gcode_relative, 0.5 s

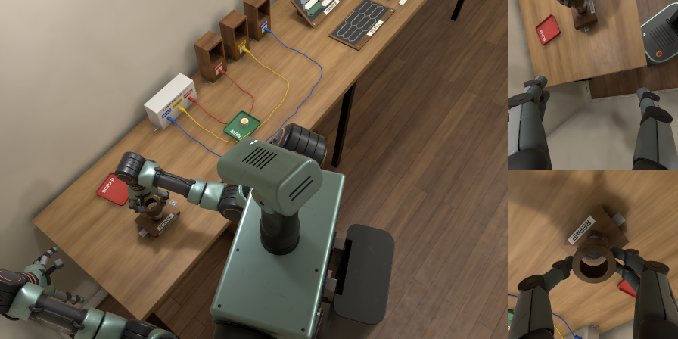R 541 -218 97, 0 -1 -100, 89 45 0, 49, tips 0 -33 145, 12 33 147, -12 33 147. L 615 99 252, 3 -43 -90, -77 57 -30, 126, tips 0 75 145, 12 -74 147, -12 -74 147. Base. Camera -25 295 1368, 19 -49 -85, -96 -28 -5

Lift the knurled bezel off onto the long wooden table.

T1 G91 G1 X11.6 Y-29.9 Z11.2 A0.0 B0.0 C-12.1 S34.9
